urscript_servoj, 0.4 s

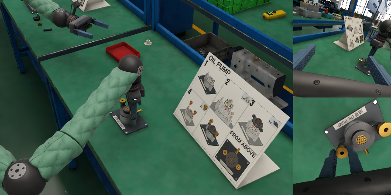R joints 89 55 -75 92 -91 104 -136, 831 -408 81, 0 0 -100, 14 99 0, 24. L joints 107 47 -102 117 11 -18 -86, 814 6 229, 65 -76 -7, -76 -65 5, 110. Torso joints 470. Camera 535 -1366 966, 27 73 -63, 93 -35 -1
servoj([1.5526, 0.9615, -1.3033, 1.6028, -1.5810, 1.8135, -2.3652]) # right
rq_move(199) # right
servoj([1.8715, 0.8225, -1.7722, 2.0378, 0.1837, -0.3202, -1.4973]) # left
rq_move(0) # left
set_torso([0.470])

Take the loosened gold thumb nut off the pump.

servoj([1.5596, 0.9563, -1.2966, 1.5969, -1.5771, 1.8306, -2.6703]) # right
rq_move(254) # right
